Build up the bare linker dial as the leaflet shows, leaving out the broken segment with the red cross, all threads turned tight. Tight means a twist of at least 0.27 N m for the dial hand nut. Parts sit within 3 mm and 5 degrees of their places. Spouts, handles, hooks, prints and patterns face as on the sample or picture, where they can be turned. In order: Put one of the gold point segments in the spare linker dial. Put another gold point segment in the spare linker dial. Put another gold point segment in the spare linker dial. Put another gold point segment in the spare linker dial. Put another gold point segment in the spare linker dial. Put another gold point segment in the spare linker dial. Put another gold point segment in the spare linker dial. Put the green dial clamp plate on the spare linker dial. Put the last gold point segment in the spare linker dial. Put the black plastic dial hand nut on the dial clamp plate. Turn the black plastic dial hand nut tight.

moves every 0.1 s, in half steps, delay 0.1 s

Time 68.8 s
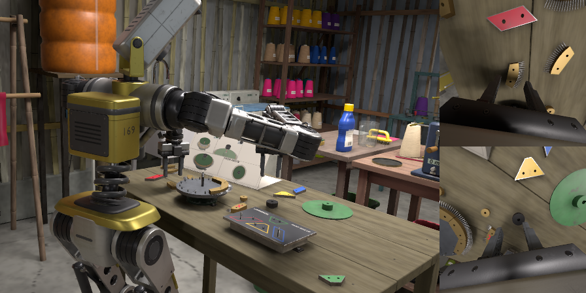C513 R549607607500600500600500495042e560561536 L462622644500600500589500545049e395546660

R553498497 L500504500
R601494491 L500512500
R625492488 L501522498
R627490489 L500530500
R624492490 L500534500
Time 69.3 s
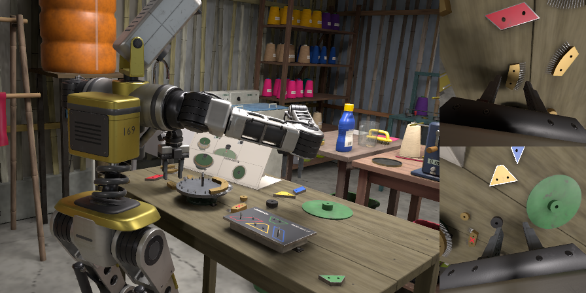C513 R571605605500600500600500494042e561558534 L462625644500600500589500545049e395547660

R620492491 L500532500
R604494490 L500524500
R581494494 L500514500
R547496498
hold
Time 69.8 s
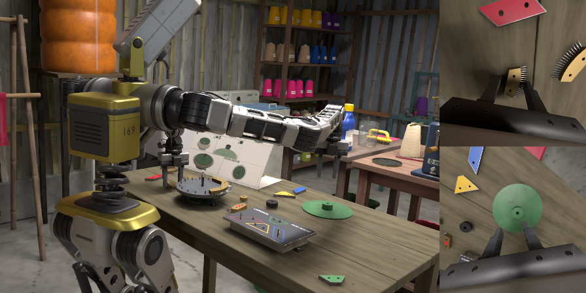C513 R599603603499600500600501494042e561555541 L462632644500600500589500545049e396551660

L500500500
hold
R502502501 L500500500500498500460
R506500500 L500500500500498500460
R511500499 L500500500500500500470
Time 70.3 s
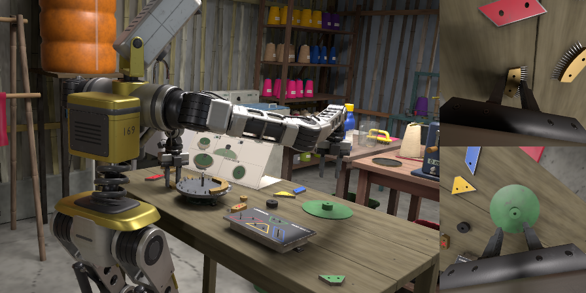C513 R600603603500600500600500495042e561555542 L462632644500600500589500546025e396551660

R509500499
hold
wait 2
L500496500
L500486500
L502466501501496498500
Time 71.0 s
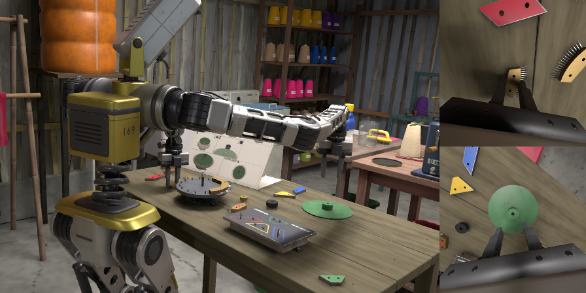C513 R601603602500600500600500495042e561555543 L462631644499600500589500545025e396551660

L507446498501490498500
L517426493500478500500
L529416488499464502500e523456501
L543420482499450502500e541458496
L557432478500440500500e548468494
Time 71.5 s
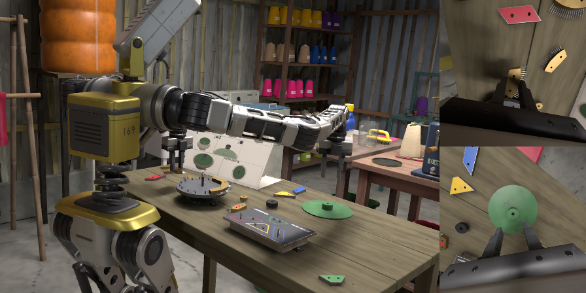C513 R601603602500600500600500494042e561555543 L466614642500600500577500564025e398543660

L569448473500436500500e567478487
L576464471500434500500
L578486472501436498500
L571504474501442498500
L552524480500454500500
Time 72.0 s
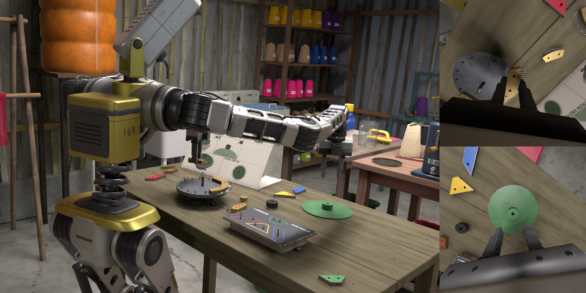C513 R601603602500600500600500494042e561555543 L486604634500600500527500596025e416538656

L535536488500466500500
L519538493501482498500
L507532498501494498500
L500520500
L500510500
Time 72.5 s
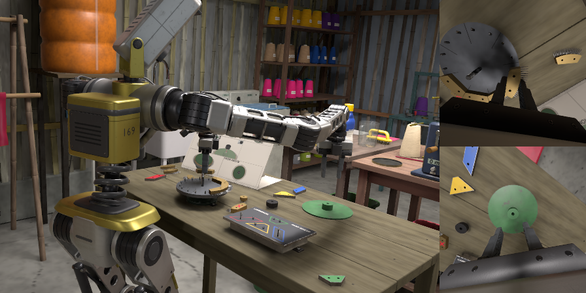C513 R601603602500600500600500495042e561555543 L493613632500600500506500600025e425543652

L500502500500500500500
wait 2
L500500500
L500504500
L500510500
L501514498
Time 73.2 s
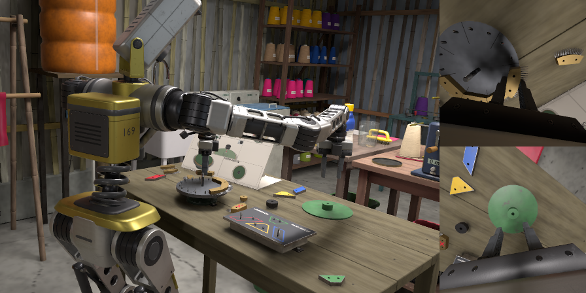C513 R601603602500600500600500494042e561555543 L493614632500600500506500600025e425544652

L499516498
L498516499
L500514500
L500508500
hold
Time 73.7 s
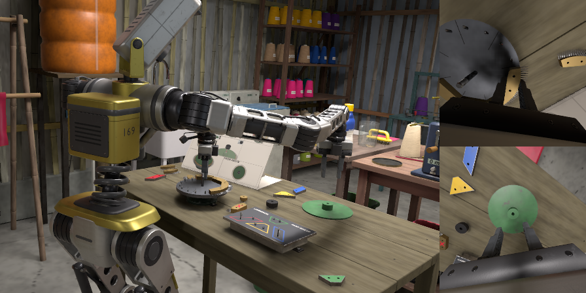C513 R601603603500600500600500494042e561555543 L493619632500600500506500600025e425547652

hold
L500500500500498500517
hold
L500500500500500500500
hold
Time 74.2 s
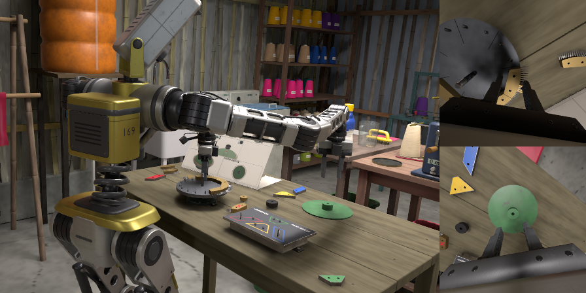C513 R601603602500600500600500494042e561555543 L493619632500600500505500600042e425547652

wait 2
L500496500
L500490500
L498476506
L491466514500496500500
L479466533500492500500
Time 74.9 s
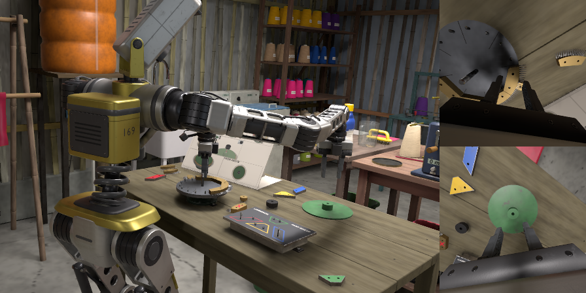C513 R601603602500600500600500494042e561555543 L492615633500600500505500600042e425545652

L468472555500488500507
L454486580500482500500
L443498598500478500500
L436506606500478500500
L436510608500476500500
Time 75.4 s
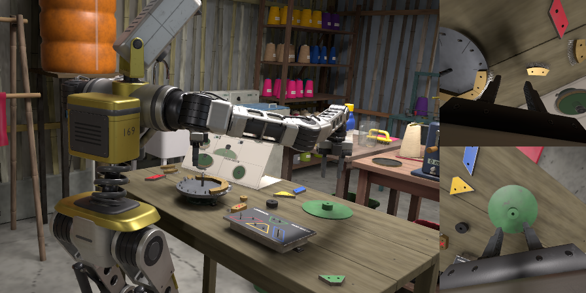C513 R601603602500600500600500494042e561555543 L481611653500600500489500599049e412542657

L437512608500476500500
L437510608500476500500
L437510608500476500500e463498505
Re498502499 L437510608502476501500e474502503
L438510606502476501500e481508500
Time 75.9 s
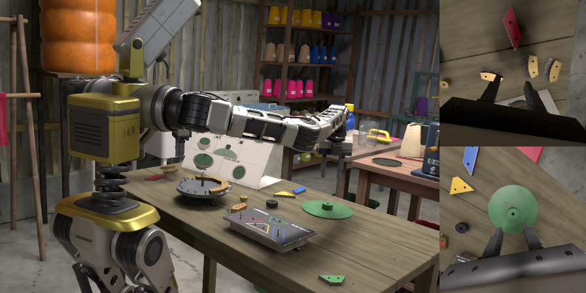C513 R601603602500600500600500494042e561555543 L465613680501600499469501595049e397543660

L441514597499478502500
L453520580500482500500
L467526559502486501500
L481526536502492501500
L491524516
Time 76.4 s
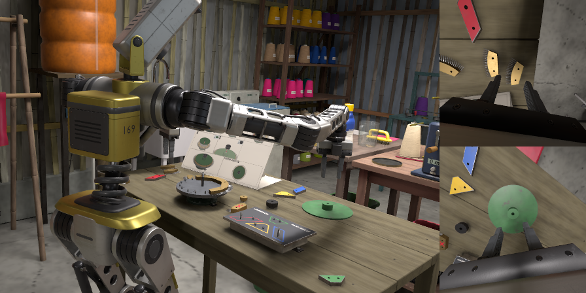C513 R601603602500600500600500494042e560555543 L450619705500600500451500587049e396547660

L498516506
L500508500
hold
L500502500
hold
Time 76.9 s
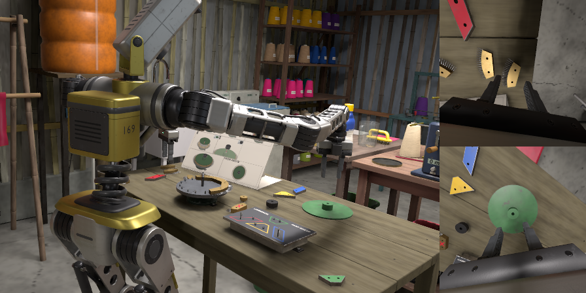C513 R601603602500600500600500494042e560555543 L450622706500600500451500587049e397549660

hold
L500504500
L500510500
L500522500
L500532500
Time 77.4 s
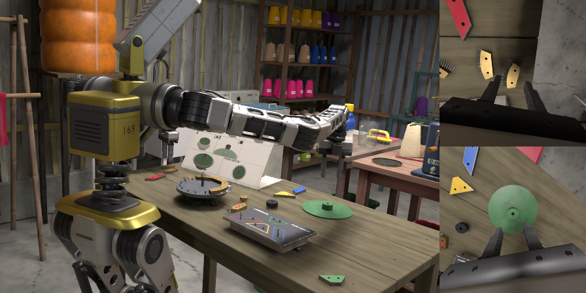C513 R601603602500600500600500494042e560555543 L450624706500600500451500587049e397550660

L502536501
L502532501
L500522500
L499512502
L500506500
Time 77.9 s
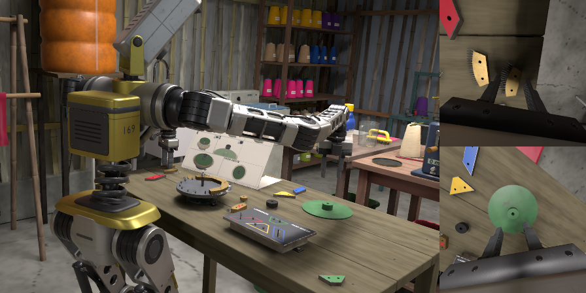C513 R601603602500600500600500495042e560555543 L450631706500600500451500587049e400555659

hold
hold
hold
L500500500500500500460
L500500500500500500460
L500500500500500500470
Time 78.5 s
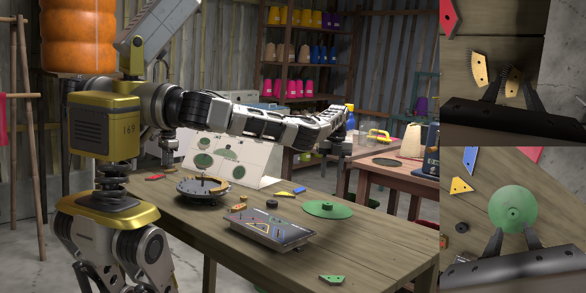C513 R601603602500600500600500494042e560555543 L450632706500600500451500587030e400555659

hold
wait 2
L500494500
L501486498
L502468494500502500500
L505452485500508500500
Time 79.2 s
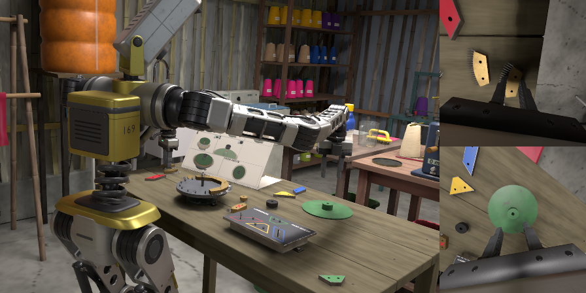C513 R601603602500600500600500494042e560555543 L450630706500600500451500587025e399554659

L509440463500518500500
L516438436500528500500
L521444410500536500500
L525454392498542499500
L528464383498542499500
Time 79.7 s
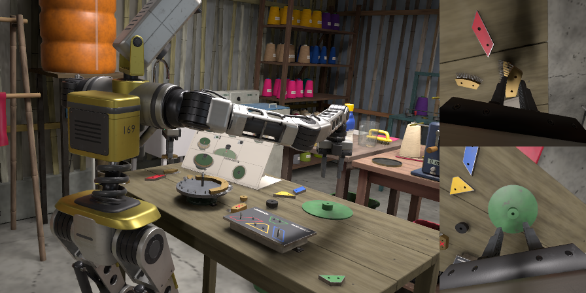C513 R601603602500600500600500494042e560555543 L454615689500600501474499596025e390545660

L528470381499540502500
L529474379499540502500e511478499
L532476376498540499500
L532478376498542499500
L531480378498548499500
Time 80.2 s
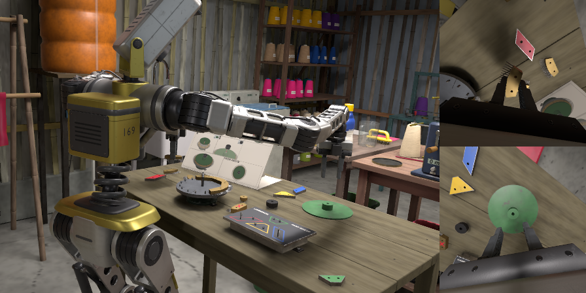C513 R601603602500600500600500495042e560556543 L462607656500600501512499599025e390540660

L532484376498554501500
L534484376500556500500
L533490378500552500500
L533496380498546499500
L531506384498538499500e590498473
